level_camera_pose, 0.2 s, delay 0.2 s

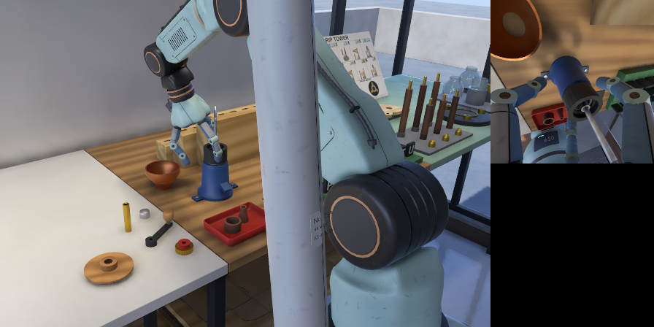R -84 438 1012, 34 94 5, 93 -34 14, 86, tips 0 -52 147, 44 24 147, -44 25 147. Base. Camera 552, 1 42 91, 100 -3 0
R479610503534594505593466514086t500500500i500500500m500500500 B500500500

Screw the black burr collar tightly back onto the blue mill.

R482610499516594530543466583079t500505500i497499499m503499500
